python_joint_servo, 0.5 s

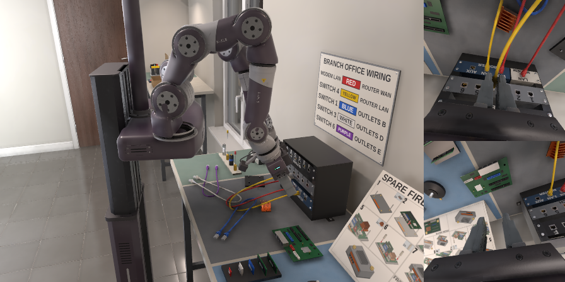R joints 13 23 40 122 -12 -34 -2, 396 -243 207, 49 0 -87, 0 100 0, 32. L joints -40 36 49 78 -89 20 136, 437 -32 147, 42 8 -90, -17 99 1, 12. Torso joints 916. Base. Camera 115 -1140 735, 5 93 -38, 100 -6 -2
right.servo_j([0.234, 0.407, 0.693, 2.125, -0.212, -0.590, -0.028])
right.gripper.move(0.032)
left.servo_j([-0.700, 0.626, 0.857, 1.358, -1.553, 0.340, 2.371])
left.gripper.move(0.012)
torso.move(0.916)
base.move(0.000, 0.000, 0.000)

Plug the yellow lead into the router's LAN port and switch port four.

left.servo_j([-0.696, 0.569, 1.102, 1.171, -1.828, 0.391, 2.560])
left.gripper.move(0.000)
